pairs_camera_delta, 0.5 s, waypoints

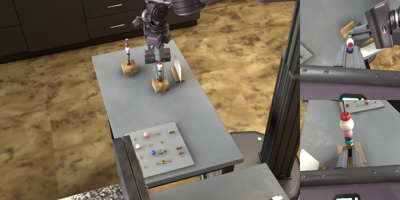R 43 -99 1608, 12 94 -31, -99 11 -5, 9. L 38 -176 1524, 5 74 67, 40 -63 66, 14. Base. Camera 1067, -5 -74 -67

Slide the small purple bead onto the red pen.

R: position x=+0 y=+0 z=+0 rotation rx=+0.1 ry=+0.1 rz=-0.1 grip=-8 | L: position x=+1 y=+12 z=+12 rotation rx=-0.1 ry=+0.0 rz=+0.0 grip=+11 | base forward=+0 left=+0 turn_left=+0.0
